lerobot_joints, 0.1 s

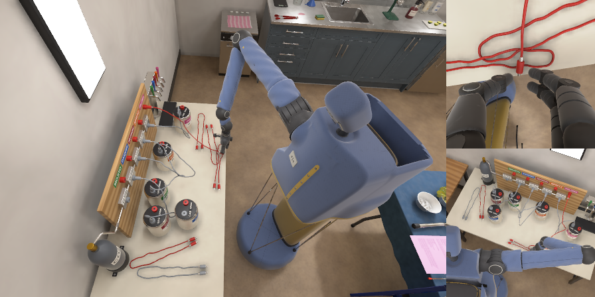R joints -32 100 -25 130 -36 -26 -121, 288 -540 72, 0 1 -100, -52 -85 0, 28, tips 0 -26 176, 15 24 178, -15 25 178. Torso joints 817. Base. Camera 657 349 1460, -21 -53 -82, -95 29 6
{"j1.pos": -32.1, "j2.pos": 99.5, "j3.pos": -25.3, "j4.pos": 130.5, "j5.pos": -36.2, "j6.pos": -25.9, "j7.pos": -120.7, "grip.pos": 18, "thumb_x.pos": 0.0, "thumb_y.pos": -26.1, "thumb_z.pos": 176.3, "index_x.pos": 15.2, "index_y.pos": 24.5, "index_z.pos": 178.3, "middle_x.pos": -15.2, "middle_y.pos": 24.6, "middle_z.pos": 177.8, "t1.pos": 817.1, "forward.pos": 0.0, "left.pos": 0.0, "turn_left.pos": 0.0}

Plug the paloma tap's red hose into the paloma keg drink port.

{"j1.pos": -32.2, "j2.pos": 97.4, "j3.pos": -23.6, "j4.pos": 129.0, "j5.pos": -38.2, "j6.pos": -25.6, "j7.pos": -120.3, "grip.pos": 18, "thumb_x.pos": 0.0, "thumb_y.pos": -25.9, "thumb_z.pos": 176.2, "index_x.pos": 15.2, "index_y.pos": 25.0, "index_z.pos": 178.2, "middle_x.pos": -15.2, "middle_y.pos": 24.6, "middle_z.pos": 177.9, "t1.pos": 817.0, "forward.pos": -0.1, "left.pos": 0.0, "turn_left.pos": 0.0}
